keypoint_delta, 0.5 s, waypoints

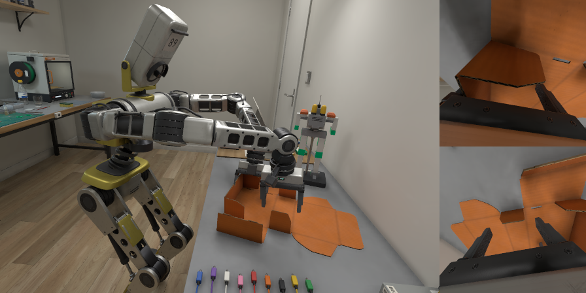R 208 396 649, 13 99 10, -94 9 34, 92. L 143 472 837, -10 94 -34, 94 -2 -33, 102. Base. Camera 488, 2 33 95, 100 -6 0

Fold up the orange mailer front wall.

R502506498496501501504499499 L502512500498505502490497506 B500500500
